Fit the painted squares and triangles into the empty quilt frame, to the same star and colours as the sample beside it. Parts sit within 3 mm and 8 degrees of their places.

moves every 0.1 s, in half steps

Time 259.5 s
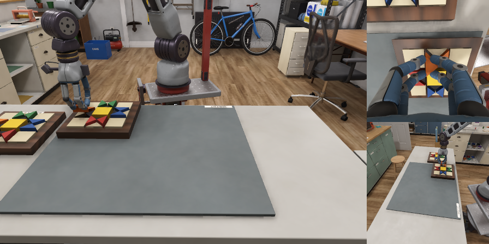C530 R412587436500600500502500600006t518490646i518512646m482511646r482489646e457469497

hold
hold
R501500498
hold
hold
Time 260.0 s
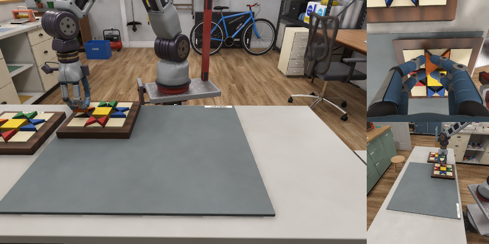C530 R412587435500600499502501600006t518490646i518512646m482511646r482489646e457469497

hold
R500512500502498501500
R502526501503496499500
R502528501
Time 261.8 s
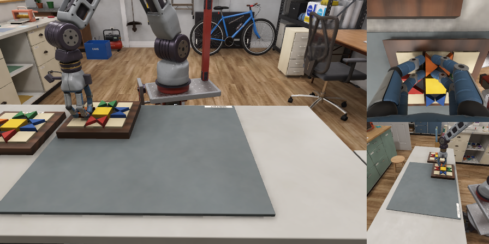C530 R412595436501600500500500600012t518487647i518515646m482514646r482486646e454471493

hold
Rt500497500
Ri500500501
Rm500501500r500499500
hold
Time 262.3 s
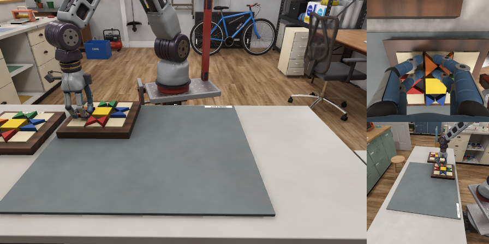C530 R412595436501600500500500600020t518482647i518518647m482518646r482483647e454471493

hold
R500488500i500500499
R502474501t500498500i500502499m500501500r500498500
R507454504t500495500i500505499m500505500r500495500
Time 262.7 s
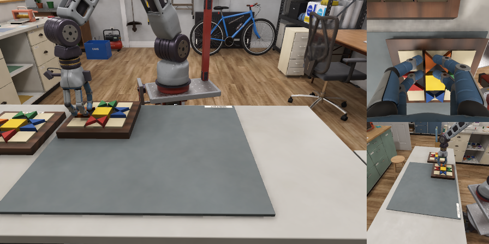C530 R412591436501600500500500600021t518481647i518518646m482518646r482482647e455470495

R516438509t500492500i500508500m500508500r500492500
R526422514t500490500i500511500m500511500r500489500
R533416518500502500500t500489500i500512500m500512500r500488500
R535414519t500489500i500512500m500512500r500488500
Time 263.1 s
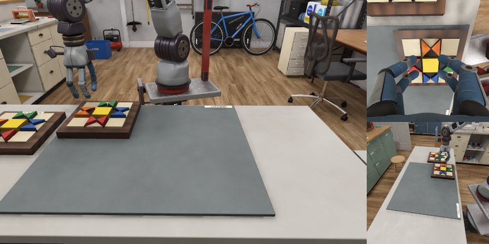C530 R418574440500600500501500600045t518469647i518530646m482530647r482470647e464464504

R537418520t500491500i500509500m500509500r500491500
R537428520m500506500r500494500
R537442520
R535464519500500500500
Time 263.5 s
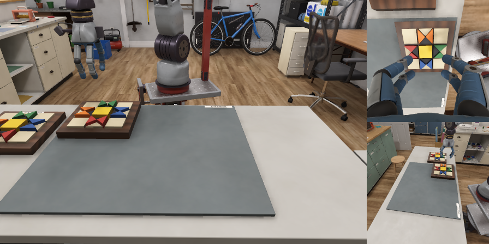C530 R426559444500600500501500600059t518462647i518537646m482538646r482462647e473460516

R533482518
R526496514
R518502510
R509506505
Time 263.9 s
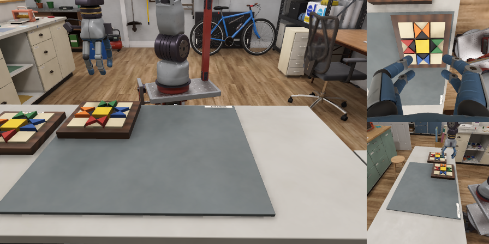C530 R431559447500600500501500600059t518462647i518537646m482538646r482462647e477458521

R504504502498502499500
hold
R500500500500500500500
hold
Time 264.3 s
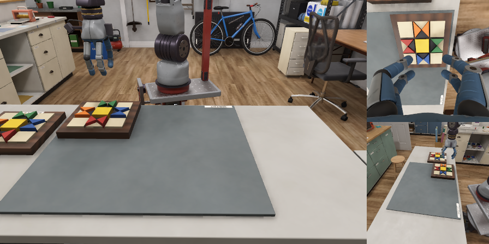C530 R432559447500600499502501600059t518462647i518537646m482538646r482462647e477458521

hold
hold
hold
hold
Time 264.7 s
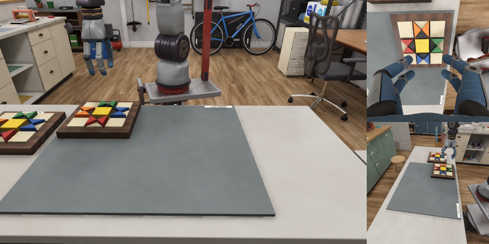C530 R432559447500600499501501600059t518462647i518537646m482538646r482462647e477458521

hold
hold
hold
hold
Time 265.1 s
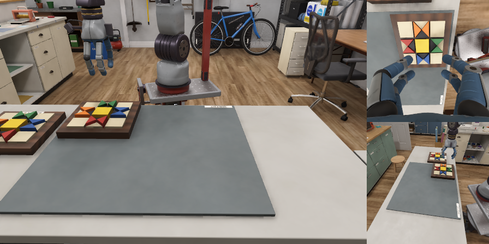C530 R432559447500600499501501600059t518462647i518537646m482538646r482462647e477458521

done
